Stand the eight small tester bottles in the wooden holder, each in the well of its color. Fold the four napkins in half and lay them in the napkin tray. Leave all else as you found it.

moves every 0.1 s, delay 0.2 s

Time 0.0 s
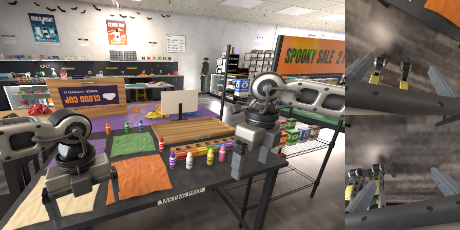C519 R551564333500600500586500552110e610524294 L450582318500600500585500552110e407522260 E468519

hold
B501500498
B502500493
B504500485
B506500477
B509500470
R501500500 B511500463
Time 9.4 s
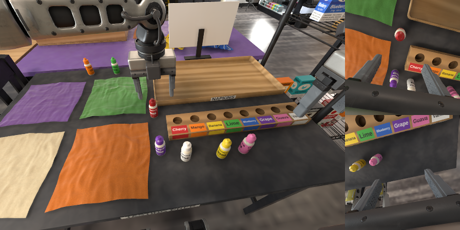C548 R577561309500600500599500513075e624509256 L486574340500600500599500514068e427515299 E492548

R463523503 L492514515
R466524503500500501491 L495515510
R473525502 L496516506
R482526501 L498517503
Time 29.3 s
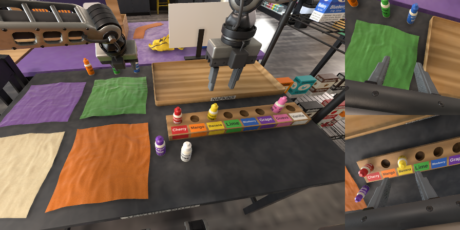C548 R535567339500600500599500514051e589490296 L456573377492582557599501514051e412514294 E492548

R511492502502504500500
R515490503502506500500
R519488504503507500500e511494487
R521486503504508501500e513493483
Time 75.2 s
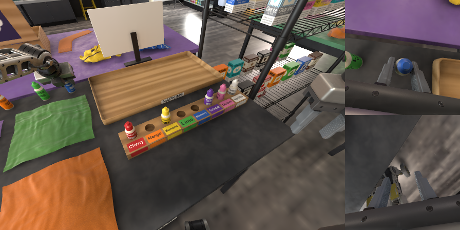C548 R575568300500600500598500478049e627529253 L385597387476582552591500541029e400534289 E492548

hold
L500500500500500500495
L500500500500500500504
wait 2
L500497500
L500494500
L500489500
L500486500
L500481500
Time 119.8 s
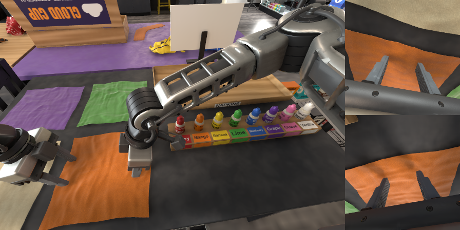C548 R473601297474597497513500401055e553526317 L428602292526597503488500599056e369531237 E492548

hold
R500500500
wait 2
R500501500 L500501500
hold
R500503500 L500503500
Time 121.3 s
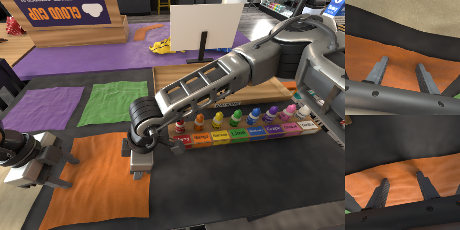C548 R473605297474597497513500401055e553528317 L429605292526597503488500599056e369531238 E492548

hold
hold
hold
hold
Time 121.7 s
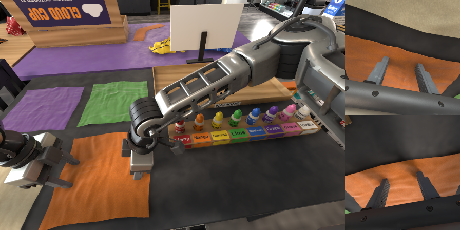C548 R473605297474597497513500401055e553528317 L429605292526597503488500599053e369531238 E492548

R500502500500500500490 L500502500500499500490
R500502500500500500490 L500502500500499500490
R500502500 L500502500500500500504
hold
hold
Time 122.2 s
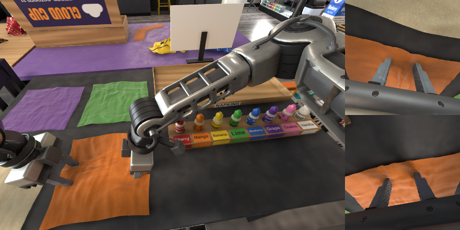C548 R473605297474597497513500401045e553528317 L429605292526597504487500599048e369531238 E492548

hold
R500502500500500500493 L500502500500500500490
L500502500500500500490
L500502500500500500503
hold
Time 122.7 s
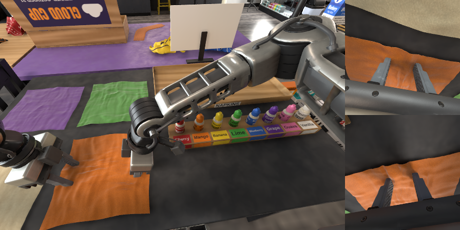C548 R473605297474597497513500401039e553528317 L429605292526597504487500599038e369531238 E492548

R500502501500500500492 L500502499499500500490
L500502499499500500490
R500502501500500500503 L500502499500500500500
hold
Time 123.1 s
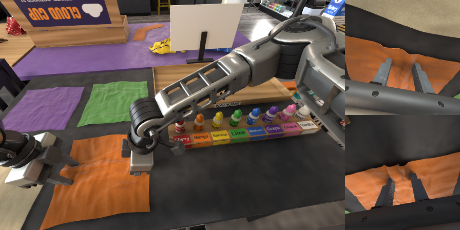C548 R473605297474597497513500401031e553528317 L429605292526597503487500599032e369531238 E492548

hold
L499502500500500500503
R500502500500500500490 L499502500500500500493
R500502500500500500490
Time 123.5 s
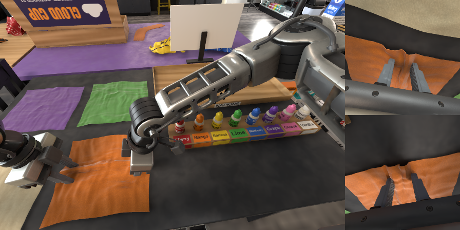C548 R473605297474597497513500401034e553528317 L429605292526597504487499599031e369531238 E492548

hold
L500502500
R500502500500500499492 L500502500499500500492
hold
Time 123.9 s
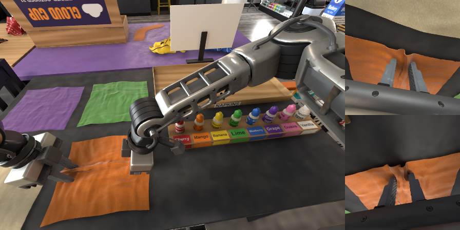C548 R473605297474596497513500401025e553528317 L429605292526597504487499599025e369531238 E492548

hold
R501502500500500500503
R501502500500500500494 L500502500500500500494
hold
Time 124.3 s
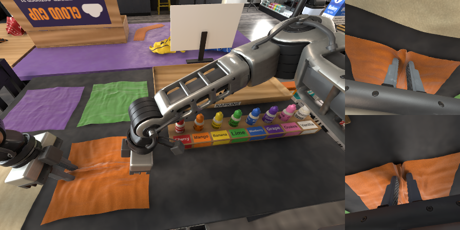C548 R473605297474597497513500401018e553528317 L429605292526597503488500599017e369531238 E492548

hold
R500502501
R500502501500500500494 L500502499500500500494
R500502501500500500494 L500502499500500500494
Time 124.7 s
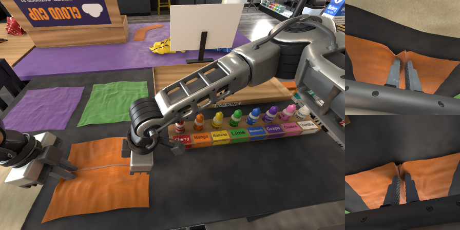C548 R473605297474597497513500401012e553528317 L429605292526597503488500599012e369531238 E492548

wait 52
R500501500 L500500499
R500499500 L500499499
R500496500 L500496500
R500493500 L500492500
R500490501 L500489499
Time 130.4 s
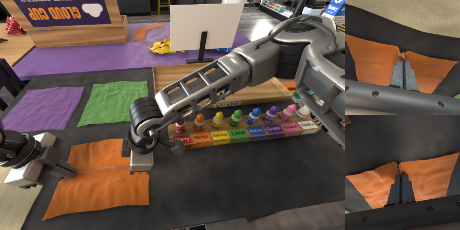C548 R473605297474597497513500401003e553528317 L429605292526597503488500599003e369531238 E492548

R500487501e502488500 L500488500
R500484500 L500485500
R500483500 L500483500
R501482500 L500481499
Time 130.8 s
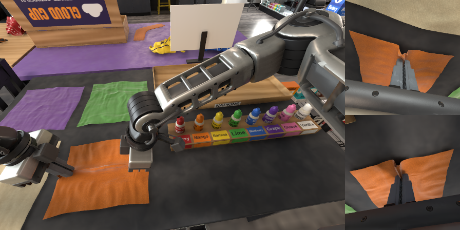C548 R473601297474597497513500401003e554525317 L429601292526597504488500599003e369530236 E492548

R500479501 L500479500
R500478501 L500478500
R500478501 L500479501
R500479501 L500479501
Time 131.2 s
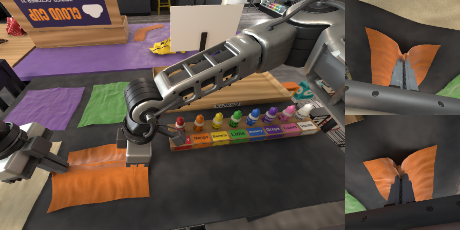C548 R473593297474597497513500401003e555520317 L429593292526597504488500599003e369529235 E492548

R500479502 L500479501
R500479502 L500478501
R501478502 L500478502
R501479502 L500479503
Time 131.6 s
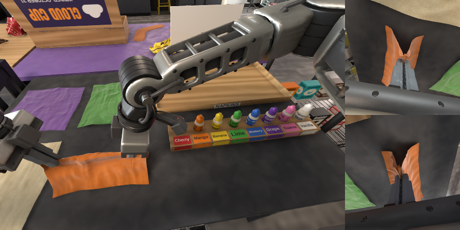C548 R473584298474597497513500401003e556516316 L429584292526597504488500599003e369528234 E492548

R500480503 L501480503
R500481502 L500482502
R500483502 L500484501
R500487501 L500487501
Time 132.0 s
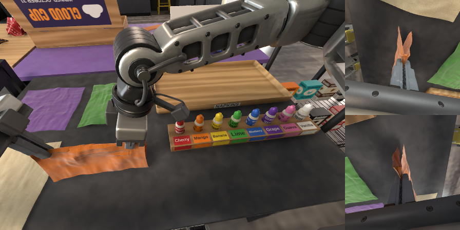C548 R474574299474597497513500401003e558512315 L429574293526597503488500599003e369526236 E492548

R500490501 L500490501
R500493501 L500493501
R500496501 L500495500
R500498500 L500498500
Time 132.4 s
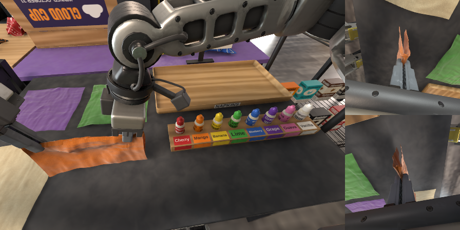C548 R474569299474597497513500401003e558510315 L429569293526597504488500599003e369525236 E492548

hold
hold
hold
hold
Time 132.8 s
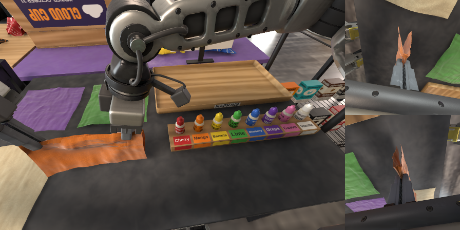C548 R474568299474597497513500401003e558510314 L429568293526597503488500599003e369525236 E492548

hold
hold
hold
hold
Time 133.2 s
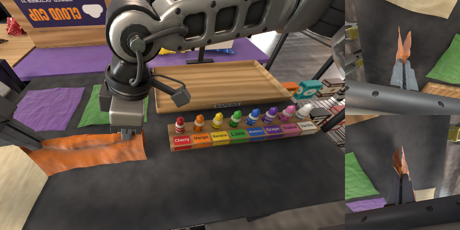C548 R474569299474597497513500401003e558510314 L429569293526597503488500599003e369525236 E492548

hold
hold
hold
hold
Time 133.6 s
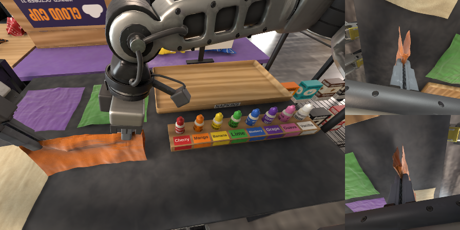C548 R474569299474597497513500401003e558510314 L429569293526597503488500599003e369525236 E492548

hold
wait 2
R501500502 L500500502
R501500505 L501500505
R501500509501500500500 L501499508501500500500
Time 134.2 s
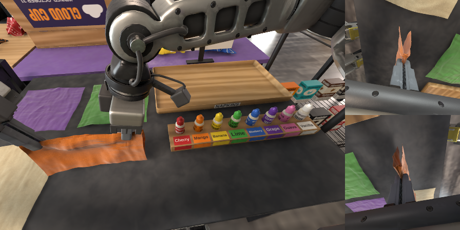C548 R474569299474597497513500401003e558510314 L429569294526597503488500599003e369525237 E492548

R502500511502500500500 L501499511502499500500
R502499515503500500500 L502499515503500501500
R503499518503500500500 L503499518503500501500
R504499522503500501500 L503499523503500501500
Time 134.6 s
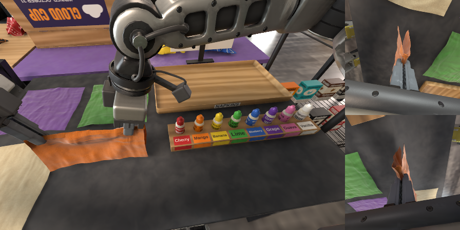C548 R474568304474597499513503401003e560510315 L430568298525597506487497599003e370524240 E492548

R504499525504500501500 L504499526504500500500
R504498530505500501500e506498498 L504499529505500500500e507494519
R504498533505500500500 L504498532505500501500
R505498534505500500500 L505497535506500501500
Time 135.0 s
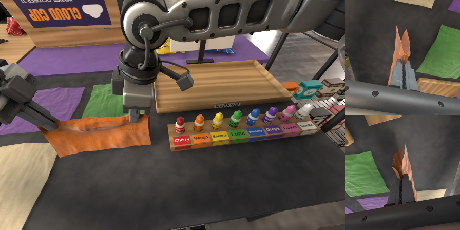C548 R476568315473596505513508401003e563510314 L431568309525596511488492599003e372522248 E492548

R506499536506500501500 L506498536506500501500
R505499536506500501500 L505499535506500501500
R505498536506500501500 L505498535506500501500
R507498535506500501500 L506498535506500500500
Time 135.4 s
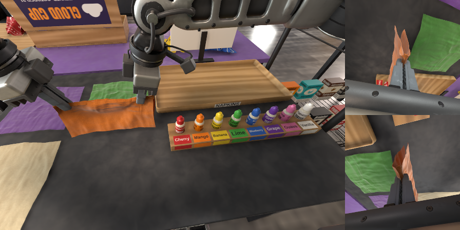C548 R478566332472595513513517402003e565510314 L434566326523595520488483598003e376520258 E492548

R509498534506500501500 L509498535506500500500e512495521
R511499533506501501500 L511499533506500501500
R513500532506501501500 L513499532506499501500
R516500531506500501500 L516500530506499501500
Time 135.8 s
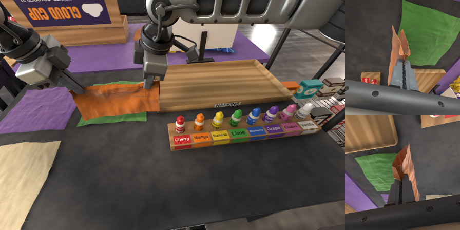C548 R482565344471594520512525404003e567512314 L437565339523594526488476596003e381518267 E492548

R519500530506500500500 L518500529506500501500
R521500528506500500500 L521500529507500501500
R522501527506500501500e516501496 L522501528507500501500
R523501526506500501500 L524501526507500501500
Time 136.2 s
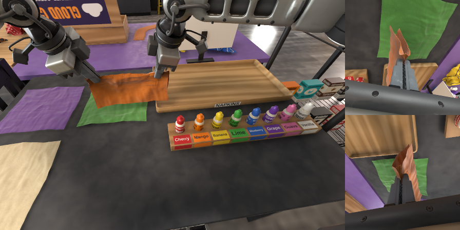C548 R490565357471591528512533406003e572514313 L445565351521591535488467594003e388518276 E492548

R524500527507500501500 L524501526507500501500
R525501527507500501500 L524502526506500500500
R525502526506500501500 L524501526506500500500
R524502526506500501500 L525501526507500501500
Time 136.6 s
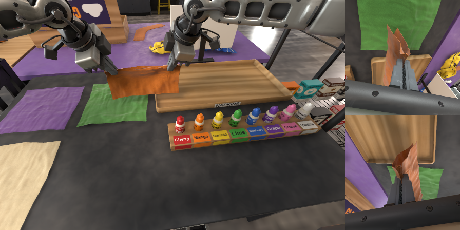C548 R500566368469588537512542410003e579515311 L455566362521588543489459590003e396519285 E492548

R524501526506500501500 L525501526507500501500
R525501526507500501500 L524501526507500501500
R525501526507500501500 L524500527507500501500
R525501527506501500500 L525501526506500501500
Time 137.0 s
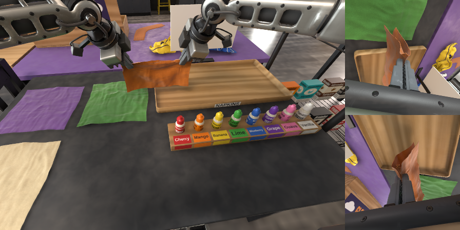C548 R510567379468584544511550414003e584518310 L466567374520584551489450586003e407520292 E492548

R524500527506501500500 L525501526506500501500
R524501526506500501500 L524501526507500501500
R524501526507500501500 L524500526507500500500
R524500525507500501500 L524500525506500500500
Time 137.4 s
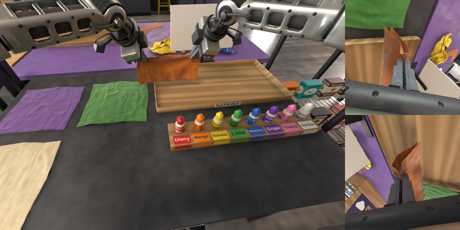C548 R521567391468579552510557419003e587521309 L476567385518579558490442581003e419521298 E492548

R523501524506500501500 L523500525506500501500
R522501523505500501500 L522500523506500501500
R519501521505500501500 L519501521506500501500
R515502517505500500500 L515503517505500500500
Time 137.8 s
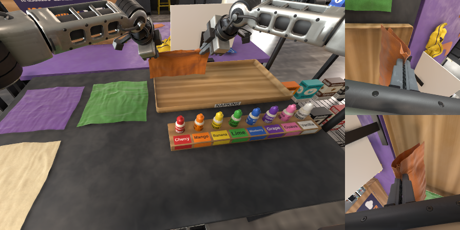C548 R531568401466574558510564424003e589525308 L486567395518574565490436576003e433524302 E492548

R512505513504500500500 L512505512504500500500
R507508508503500500500 L508508507504500500500
R503511504503500501500 L504511504503500501500
R501512501 L501511502
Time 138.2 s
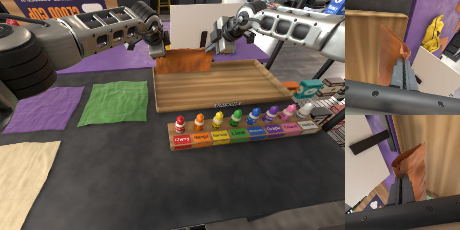C548 R536569407466570562510569428003e588528309 L492569401518570569491431572003e442527302 E492548

R501510500501500500500 L500510501502500500500
R500507500501500500500 L500507499
R500505500 L499505500
R500502500 L500502500
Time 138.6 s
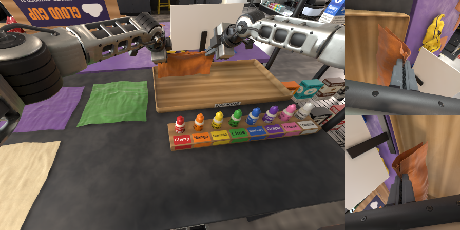C548 R536574407466569564509570430003e589530308 L492574401517568571491429570003e442529303 E492548

hold
hold
hold
hold
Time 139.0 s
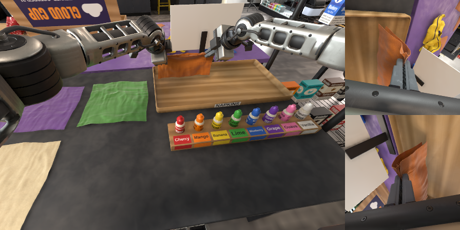C548 R536574407465568564509571430003e589530308 L492574401517568571491429570003e442530303 E492548

hold
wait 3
R500501498 L500501499
R500502497499500500500 L500503497499500500500
R501504494498500500500 L500505494498500500500
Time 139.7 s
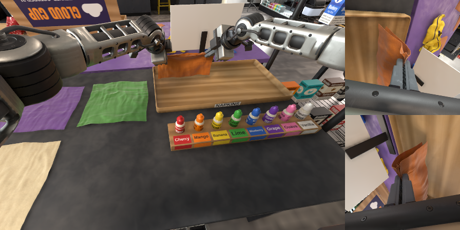C548 R536574407465568564509571430003e589530308 L492574401517568571491429570003e442530303 E492548

R502506492497500499500e504496498 L501506491497500500500
R502509489496500499500 L501507489496500500500
R502509487496500499500 L502509487495500499500
R502511484495500499500 L502511485495500499500
